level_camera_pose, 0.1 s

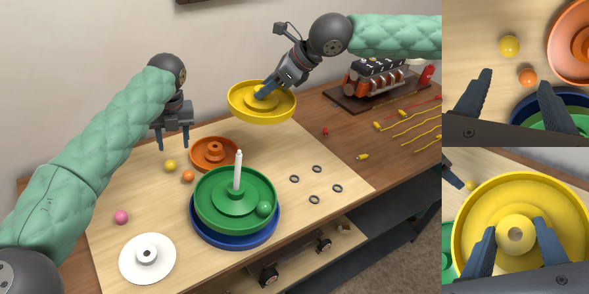R 118 433 701, -57 79 23, 36 0 93, 43. L -110 564 634, 1 100 -1, 98 -1 18, 54. Camera 686, 2 67 74, 100 -3 0
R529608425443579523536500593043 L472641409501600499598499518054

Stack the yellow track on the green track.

R526602414443579522536500593032 L469649412500600500599500515054
